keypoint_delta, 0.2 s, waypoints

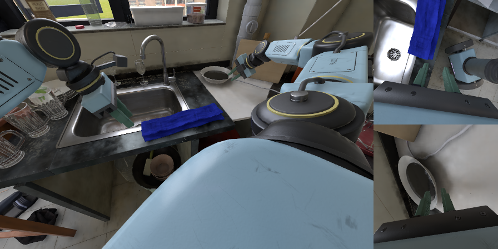R 264 346 733, -40 78 49, 49 63 -60, 26. L -174 263 282, 32 94 12, 38 -1 -92, 36. Camera 1107, 0 71 70, 100 0 0

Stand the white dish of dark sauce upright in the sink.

R493514509500501500500501500 L500500500
